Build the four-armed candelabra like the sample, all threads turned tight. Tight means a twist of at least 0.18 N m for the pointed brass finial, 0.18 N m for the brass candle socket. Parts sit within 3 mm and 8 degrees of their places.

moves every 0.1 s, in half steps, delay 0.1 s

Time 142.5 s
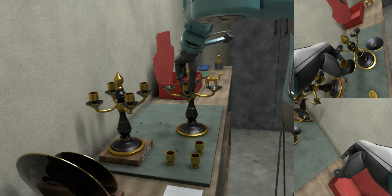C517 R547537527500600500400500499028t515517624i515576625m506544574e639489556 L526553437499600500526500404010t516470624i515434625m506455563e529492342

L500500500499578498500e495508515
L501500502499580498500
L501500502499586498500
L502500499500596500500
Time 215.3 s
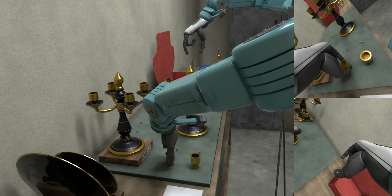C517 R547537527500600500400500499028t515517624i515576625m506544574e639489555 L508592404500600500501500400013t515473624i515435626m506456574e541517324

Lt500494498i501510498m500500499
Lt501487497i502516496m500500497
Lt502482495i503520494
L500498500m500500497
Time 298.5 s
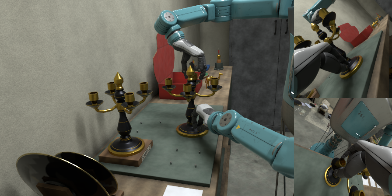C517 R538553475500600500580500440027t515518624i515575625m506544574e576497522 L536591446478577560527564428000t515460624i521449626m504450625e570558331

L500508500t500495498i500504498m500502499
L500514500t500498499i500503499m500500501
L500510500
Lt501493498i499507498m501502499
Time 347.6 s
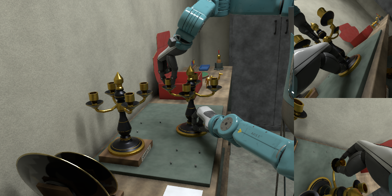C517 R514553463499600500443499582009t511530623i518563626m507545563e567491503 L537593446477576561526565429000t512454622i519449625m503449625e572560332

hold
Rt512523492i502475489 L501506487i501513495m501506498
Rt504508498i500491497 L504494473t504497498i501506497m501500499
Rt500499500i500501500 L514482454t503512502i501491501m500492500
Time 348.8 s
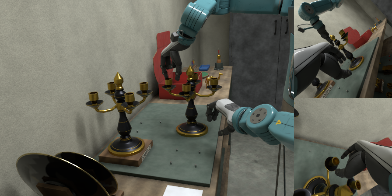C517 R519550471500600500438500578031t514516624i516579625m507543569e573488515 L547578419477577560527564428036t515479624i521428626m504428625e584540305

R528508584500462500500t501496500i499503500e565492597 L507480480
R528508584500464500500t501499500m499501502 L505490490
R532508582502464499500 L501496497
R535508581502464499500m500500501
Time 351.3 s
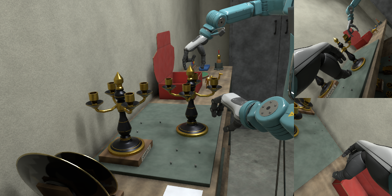C517 R547555529500600500400500499040t515509624i515584625m506543574e638495556 L548574415477577560527564428036t515479624i521428626m504428625e586536302

done
